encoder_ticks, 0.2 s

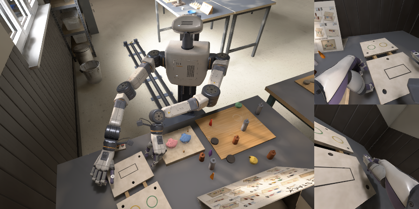R joints 81 22 -70 35 -128 34 -157, 882 -282 21, 41 -1 -91, 91 -2 41, 0, tips 64 96 80, 23 80 105, 5 84 111, -14 79 106, -32 68 91. L joints 89 -7 -85 47 42 -72 114, 764 -100 49, 37 -38 -85, -74 -67 -2, 28, tips 15 -17 124, 15 -76 125, 6 -43 74, -10 -40 66, -21 -39 60. Torso joints 468. Base. Camera 1165 98 878, -67 -21 -71, -22 97 -8
2975,2298,1250,2443,594,2434,256,0,64,96,80,23,80,105,5,84,111,-14,79,106,-32,68,91,3063,1966,1084,2588,2524,1229,3341,28,15,-17,124,15,-76,125,6,-43,74,-10,-40,66,-21,-39,60,468,0,0,2048

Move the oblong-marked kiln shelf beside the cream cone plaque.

2955,2295,1245,2434,588,2410,263,0,64,96,79,23,81,105,5,84,111,-14,79,106,-32,69,91,3040,1966,1079,2587,2512,1243,3345,28,15,-17,124,15,-77,125,6,-43,74,-10,-41,66,-21,-39,60,468,0,0,2048
